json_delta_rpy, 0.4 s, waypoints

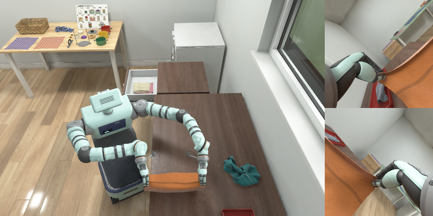R 663 51 1003, 47 -12 -87, 85 -21 49, 0, tips 13 34 105, 17 44 106, 3 38 105. L 787 318 1002, 44 -20 -87, -79 37 -48, 0, tips 11 -31 105, 15 -40 104, 3 -40 106. Base. Camera 1270 -96 2169, -66 28 -70, 42 91 -3

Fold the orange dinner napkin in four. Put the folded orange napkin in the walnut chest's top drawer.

{"right": {"position": {"x": 31.4, "y": -14.5, "z": -26.8}, "rotation": {"roll": -0.3, "pitch": -2.2, "yaw": 0.0}, "thumb": {"thumb_x": 0.6, "thumb_y": 16.9, "thumb_z": -6.5}, "index": {"index_x": -0.6, "index_y": -11.6, "index_z": -4.0}, "middle": {"middle_x": 1.0, "middle_y": -4.8, "middle_z": -2.8}}, "left": {"position": {"x": 31.4, "y": -13.9, "z": -26.3}, "rotation": {"roll": -0.8, "pitch": -2.0, "yaw": 0.2}, "thumb": {"thumb_x": 2.9, "thumb_y": -16.1, "thumb_z": -5.7}, "index": {"index_x": 1.5, "index_y": 9.0, "index_z": -3.0}, "middle": {"middle_x": 1.1, "middle_y": 6.3, "middle_z": -3.6}}, "base": {"forward": 0.2, "left": 0.0, "turn_left": 0.0}}
